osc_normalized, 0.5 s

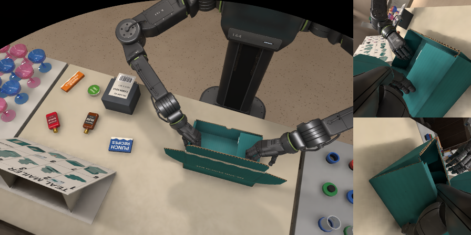R 531 -103 19, 42 5 -91, -6 100 3, 4, tips 11 27 104, 19 43 105, 4 45 103, -11 45 102, -23 45 91. L 525 137 95, 34 0 -94, -5 100 -1, 55, tips 13 -4 105, 17 -68 105, 3 -74 105, -11 -76 102, -23 -75 92. Base. Camera 904 -6 942, -45 -18 -87, -34 94 -2

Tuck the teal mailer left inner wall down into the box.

[-0.001, -0.004, 0.010, -0.008, -0.001, -0.007, 1.00, 0.002, 0.008, -0.004, -0.001, -0.001, 0.007, -0.003, 0.002, 0.008, 0.000, 0.000, 0.000, 0.000, 0.000, 0.000, -0.005, -0.022, -0.105, -0.033, -0.053, -0.001, -0.10, 0.000, -0.023, 0.000, -0.002, 0.036, -0.001, 0.000, 0.023, 0.001, 0.000, 0.027, 0.000, 0.000, 0.024, -0.002, 0.000, 0.000, 0.000]
